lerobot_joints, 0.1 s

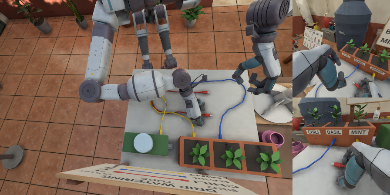R joints 107 26 -84 117 -153 79 -57, 720 144 0, 19 53 -83, 94 -33 0, 18, tips 24 31 133, 26 85 135, 9 54 93. L joints 150 72 -97 130 -112 75 -73, 687 256 233, 24 -43 -87, -82 -57 6, 13, tips 24 -35 133, 26 -82 135, 9 -54 93. Torso joints 280. Base. Camera 865 -82 792, -36 -7 -93, 17 98 -14
{"right_j1.pos": 106.9, "right_j2.pos": 26.4, "right_j3.pos": -84.4, "right_j4.pos": 116.8, "right_j5.pos": -153.2, "right_j6.pos": 79.5, "right_j7.pos": -57.4, "right_grip.pos": 15, "right_thumb_x.pos": 24.3, "right_thumb_y.pos": 31.2, "right_thumb_z.pos": 133.1, "right_index_x.pos": 25.6, "right_index_y.pos": 85.4, "right_index_z.pos": 134.9, "right_middle_x.pos": 8.6, "right_middle_y.pos": 54.3, "right_middle_z.pos": 92.8, "left_j1.pos": 149.8, "left_j2.pos": 71.6, "left_j3.pos": -96.9, "left_j4.pos": 129.6, "left_j5.pos": -111.7, "left_j6.pos": 74.7, "left_j7.pos": -72.9, "left_grip.pos": 11, "left_thumb_x.pos": 23.8, "left_thumb_y.pos": -34.9, "left_thumb_z.pos": 132.8, "left_index_x.pos": 25.7, "left_index_y.pos": -81.9, "left_index_z.pos": 135.2, "left_middle_x.pos": 8.8, "left_middle_y.pos": -54.5, "left_middle_z.pos": 92.6, "t1.pos": 280.2, "forward.pos": 0.0, "left.pos": 0.0, "turn_left.pos": 0.0}

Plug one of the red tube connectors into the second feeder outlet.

{"right_j1.pos": 107.0, "right_j2.pos": 26.4, "right_j3.pos": -84.4, "right_j4.pos": 116.8, "right_j5.pos": -153.1, "right_j6.pos": 79.5, "right_j7.pos": -57.5, "right_grip.pos": 12, "right_thumb_x.pos": 24.3, "right_thumb_y.pos": 35.2, "right_thumb_z.pos": 133.1, "right_index_x.pos": 25.6, "right_index_y.pos": 81.5, "right_index_z.pos": 134.8, "right_middle_x.pos": 8.4, "right_middle_y.pos": 53.5, "right_middle_z.pos": 92.6, "left_j1.pos": 149.8, "left_j2.pos": 71.6, "left_j3.pos": -96.9, "left_j4.pos": 129.6, "left_j5.pos": -111.7, "left_j6.pos": 74.7, "left_j7.pos": -72.9, "left_grip.pos": 11, "left_thumb_x.pos": 23.7, "left_thumb_y.pos": -35.0, "left_thumb_z.pos": 132.8, "left_index_x.pos": 25.7, "left_index_y.pos": -81.8, "left_index_z.pos": 135.2, "left_middle_x.pos": 8.8, "left_middle_y.pos": -54.5, "left_middle_z.pos": 92.0, "t1.pos": 280.2, "forward.pos": 0.1, "left.pos": 0.0, "turn_left.pos": 0.0}
